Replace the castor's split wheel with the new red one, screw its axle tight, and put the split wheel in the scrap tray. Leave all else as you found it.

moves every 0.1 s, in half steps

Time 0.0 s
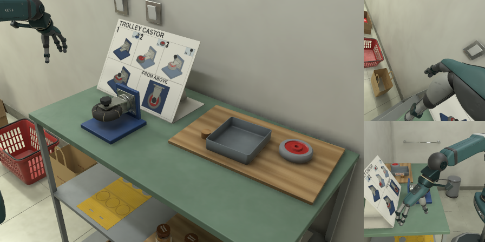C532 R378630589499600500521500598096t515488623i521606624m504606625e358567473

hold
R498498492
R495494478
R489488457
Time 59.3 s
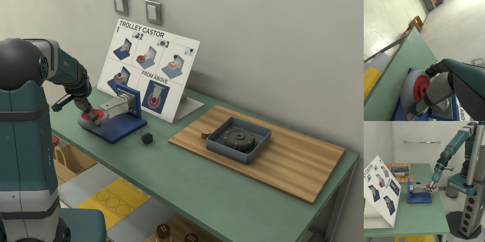C532 R428650507534593516452503588094t514487622i522596626m504596626e429561395

R522500527500504500500
R522498527500504500500
R523498525500504500500t501525505
R525498526500506500500
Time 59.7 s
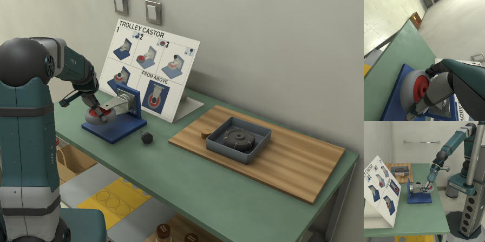C532 R433650513535593514455503589094t514487623i522596626m504596626e430562401

R525498526
R521498523502504500500
R517498519
R511498511
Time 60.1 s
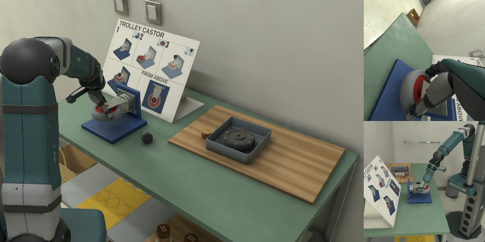C532 R437650518535593514458503591094t515487623i522596626m504596626e431564405

R506500504500500500500
Rt502526505
R500498498500500500500
hold
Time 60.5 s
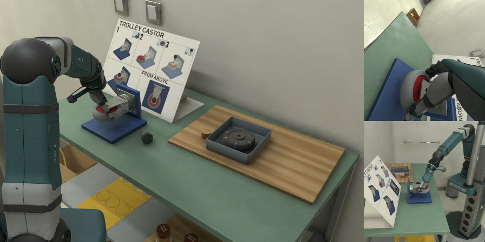C532 R437650518535593513458503591094t516487623i522596626m504596626e431564405

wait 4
R500498500
hold
R502498502
hold
R500498500
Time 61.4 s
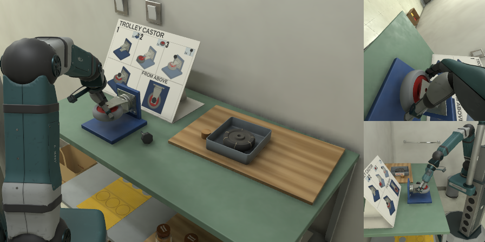C532 R438650518535593513458503591094t516487623i522596626m504596626e431564406

hold
Rt499519504i499486501m500494500
Rt500506502i500495501m500498500
Rt500499500i500501500m500501500
Rt500497498i500503500m500503500
Rt500495497i500504500m500505500
Rt497489493i500515494m500515496
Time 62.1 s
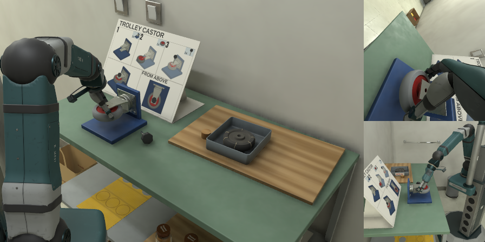C532 R438650518535593514458503591096t516484621i522600626m504599626e431564406

Rt499494496i499512495
Rt499501500
hold
Rt498504502
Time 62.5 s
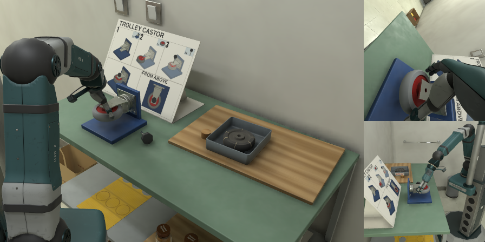C532 R438650518535593514458503591096t515480619i521612621m504612622e431564406

hold
Rt501500500
hold
R500498498
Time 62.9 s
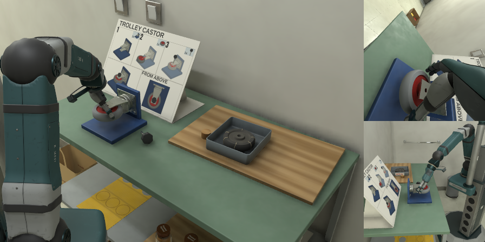C532 R438650518535593513458503591096t515482620i521612621m504612622e431564406

R498484496
R496464496
R494446492
R497438488500504504500t500504502i500495503m500494503
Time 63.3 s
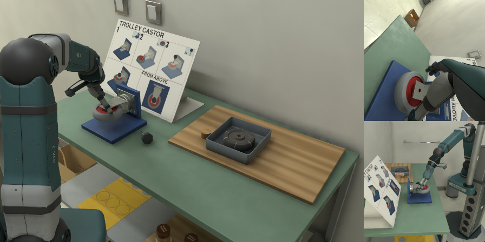C532 R437643517535593514458503591096t515482620i521612621m504612622e430563402

R509452485503514510500t500512505i500488505m500488503
R521474481505524516500i500487504m500488502
R525492481505528518500t500510503i500488502m500489501
R527500482507528518500t500507501i500488500m500487500
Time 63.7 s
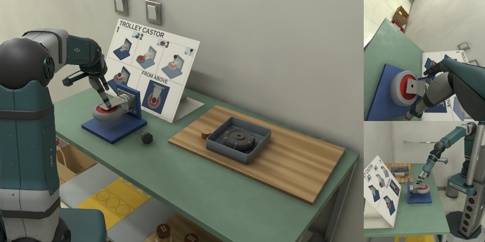C532 R440636513527596512473496596091t516493624i521598626m504600625e431561396

R529502480507530520500t500505500i500489500m500487500
R529504480507530520500t499506500i500488500m500488500
R531504480507530518500t499511500i500495500m500495500
R531504480507528518500t500511500i500495500m500495500
